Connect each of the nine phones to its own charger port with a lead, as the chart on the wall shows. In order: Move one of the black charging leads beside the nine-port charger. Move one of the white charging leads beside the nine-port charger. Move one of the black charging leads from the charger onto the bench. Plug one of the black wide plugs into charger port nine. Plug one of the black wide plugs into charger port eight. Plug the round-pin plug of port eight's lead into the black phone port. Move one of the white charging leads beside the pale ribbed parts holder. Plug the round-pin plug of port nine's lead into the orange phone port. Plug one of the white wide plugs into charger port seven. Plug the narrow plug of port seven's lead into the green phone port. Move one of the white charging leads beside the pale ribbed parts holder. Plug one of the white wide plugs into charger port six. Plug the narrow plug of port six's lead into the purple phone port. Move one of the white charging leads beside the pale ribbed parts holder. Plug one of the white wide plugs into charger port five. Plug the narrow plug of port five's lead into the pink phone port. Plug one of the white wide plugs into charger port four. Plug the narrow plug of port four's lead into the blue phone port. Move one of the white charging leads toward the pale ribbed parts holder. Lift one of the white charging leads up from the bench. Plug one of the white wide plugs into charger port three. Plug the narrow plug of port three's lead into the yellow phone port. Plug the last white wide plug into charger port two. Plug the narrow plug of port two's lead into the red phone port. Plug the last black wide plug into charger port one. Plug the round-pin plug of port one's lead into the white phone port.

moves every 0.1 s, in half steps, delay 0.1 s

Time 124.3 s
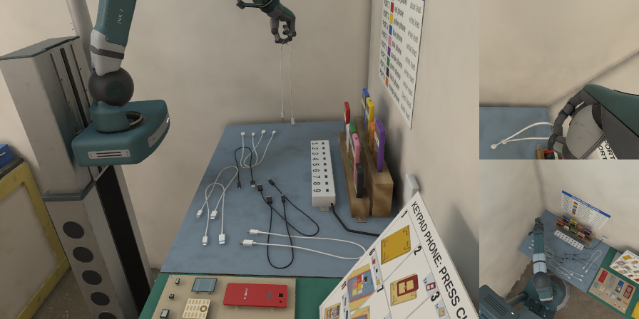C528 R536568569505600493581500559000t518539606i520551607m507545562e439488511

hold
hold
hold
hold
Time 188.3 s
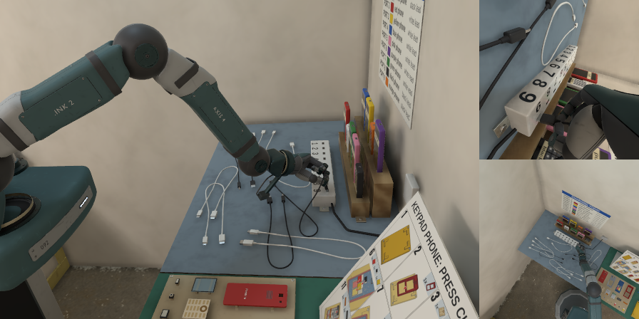C528 R550636465584549478526499596000t518540604i519550606m506544563e455535427

R499524493499500502500
R500530494
R500530496
R503512499t504517489i504484487
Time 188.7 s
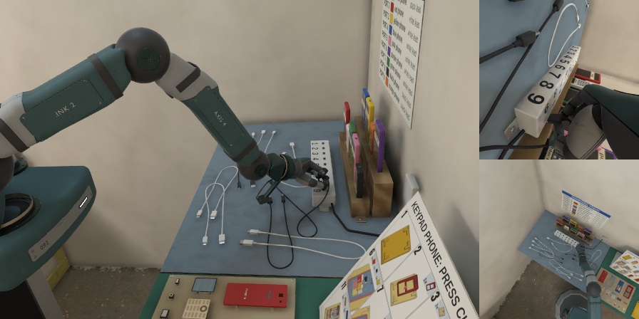C528 R550640464583550477527500596000t517541605i520549607m506545562e456536427

hold
hold
R500498500t504517489i504484487
R500492500t503512493i503490491m500500502
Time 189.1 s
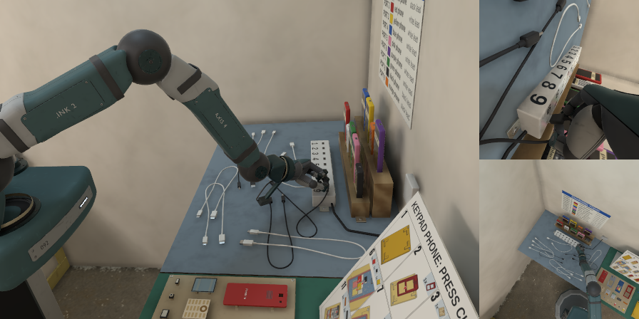C528 R550640464583550477527500596000t517541605i520549607m506545561e456537427

Rt501501499i500502498m500499507
Rt501493501i499511500m500498510
R500500500t501492502i499511501m500499508
Ri499508501m500500506
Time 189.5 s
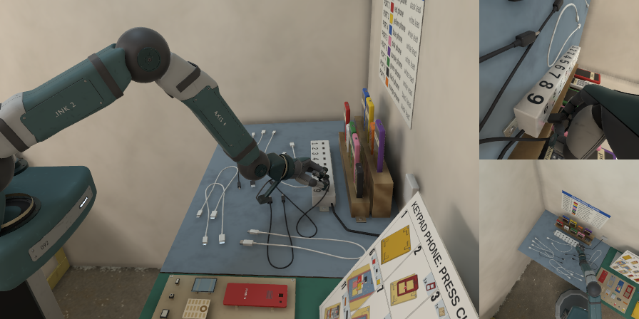C528 R550639464584550477527500596000t517538605i519555607m506543568e456536427

R501502498i499504501m500500505
R503504497m500501506
Rm500501506
Ri500499500m500501506
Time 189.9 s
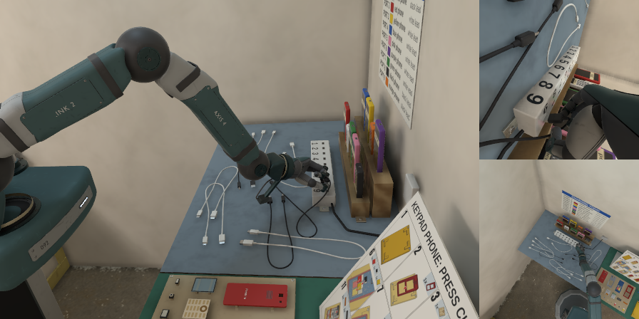C528 R550639464584550477527499596004t518533606i518561608m506543573e456536427

hold
hold
hold
Ri500499499
R497498503m499500501
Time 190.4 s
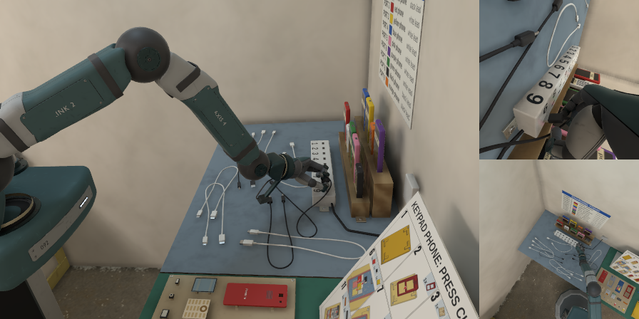C528 R550639464584550477527499596005t518533607i518561608m506544577e456536427

R488488514500496500500m499500500
R483486519i500499499
R490490513m500499499
Rm500499498
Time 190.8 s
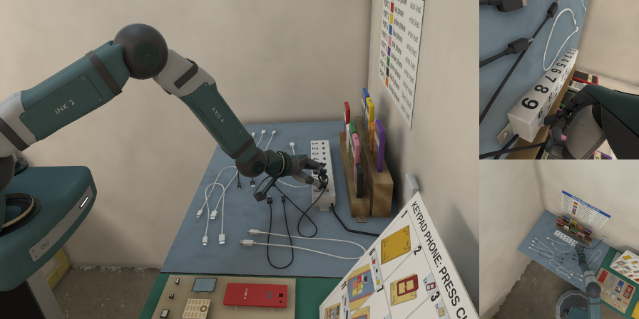C528 R548637467584550479525499597004t518533607i518561608m506544578e455534427

Ri500500501
Rm500500498
hold
hold
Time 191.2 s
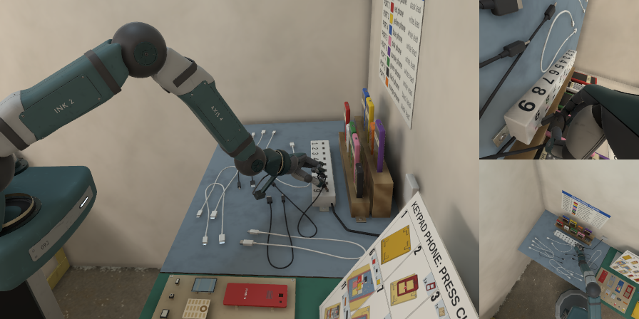C528 R548637467584550479525499597004t518533607i518560608m506543576e455534428

Rt500505500i501495500
hold
Ri500494500
Ri500494500
